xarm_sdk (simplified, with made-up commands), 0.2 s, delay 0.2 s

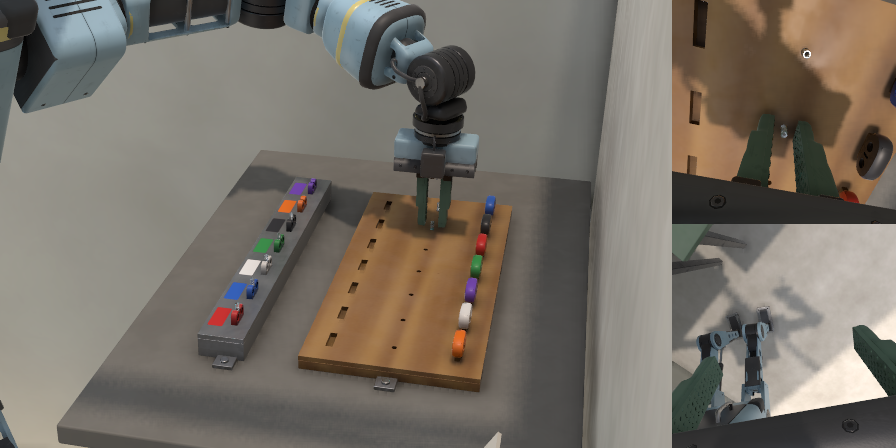R 331 -320 332, 0 0 -100, 0 -100 0, 110. L 405 637 37, 0 0 -100, 83 56 0, 18. Base. Camera 1327 -462 720, -64 63 -44, 70 72 1
right.set_servo_cartesian([330.7, -319.8, 332.1, 180.0, 0.0, 0.0])
right.set_gripper_position(850)
left.set_servo_cartesian([404.8, 636.8, 37.3, -179.9, -0.1, 124.1])
left.set_gripper_position(137)
base.move(0.0, 0.0, 0.0)

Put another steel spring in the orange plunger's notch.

left.set_servo_cartesian([404.9, 636.7, 37.4, -179.9, -0.1, 123.6])
left.set_gripper_position(0)
